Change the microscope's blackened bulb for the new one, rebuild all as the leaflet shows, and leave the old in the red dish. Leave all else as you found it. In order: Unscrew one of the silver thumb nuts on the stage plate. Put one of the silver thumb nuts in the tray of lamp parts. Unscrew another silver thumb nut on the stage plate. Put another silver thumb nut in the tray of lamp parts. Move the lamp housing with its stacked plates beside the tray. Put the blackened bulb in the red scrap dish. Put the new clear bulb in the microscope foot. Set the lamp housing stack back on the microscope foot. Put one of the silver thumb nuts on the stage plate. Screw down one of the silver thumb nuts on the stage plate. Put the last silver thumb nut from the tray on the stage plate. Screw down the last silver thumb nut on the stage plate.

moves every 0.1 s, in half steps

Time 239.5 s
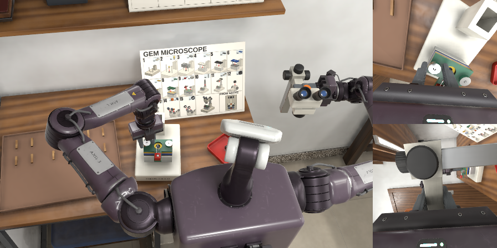C553 R603766481400500498500600500029e664753399 L481821460500600500592500539033e432729408

hold
L496498495500510500467
L496498495500526500500
L498498497501562502500
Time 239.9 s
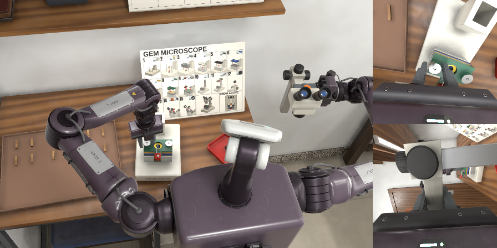C553 R603766481400500498500600500029e664753399 L481821460500600500597500524033e432728408

L499498496501598502500e513482507
L499498496500614500500
L499498496500618500500
L499498496500618500500e515476506
